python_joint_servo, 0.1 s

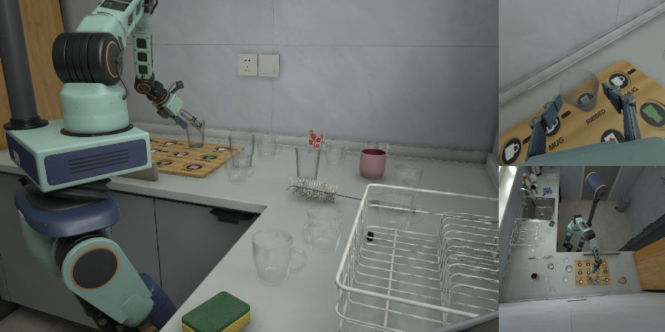R joints -44 60 13 86 81 -38 -55, 564 475 95, 71 11 -69, 15 -99 0, 93. Torso joints 380. Base. Camera -273 -868 447, 61 73 -31, 76 -65 -1
arm.servo_j([-0.774, 1.039, 0.223, 1.498, 1.411, -0.664, -0.953])
arm.gripper.move(0.093)
torso.move(0.380)
base.move(0.000, 0.000, 0.000)

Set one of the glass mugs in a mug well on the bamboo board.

arm.servo_j([-0.770, 1.014, 0.229, 1.510, 1.429, -0.666, -0.973])
